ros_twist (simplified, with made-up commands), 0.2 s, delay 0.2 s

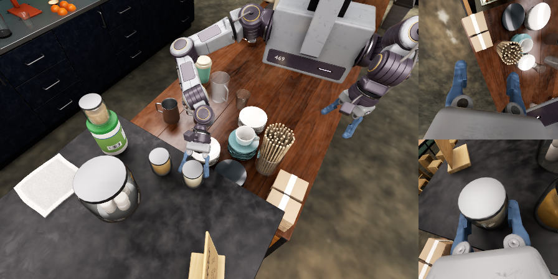R 558 -210 1277, 86 18 -47, 20 -98 0, 64. L 340 125 1443, 10 -16 -98, -67 -74 5, 72. Base. Camera 863 -47 1932, -54 -21 -81, -39 92 3

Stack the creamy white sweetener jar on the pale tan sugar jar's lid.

right_twist: {linear: {x: 0.001, y: 0.000, z: 0.035}, angular: {x: 0.00, y: 0.00, z: 0.00}}
right_gripper: {position: 0.055}
left_twist: {linear: {x: 0.000, y: 0.000, z: 0.000}, angular: {x: 0.00, y: 0.00, z: 0.00}}
left_gripper: {position: 0.072}
cmd_vel: {linear: {x: 0.000, y: 0.000}, angular: {z: 0.00}}
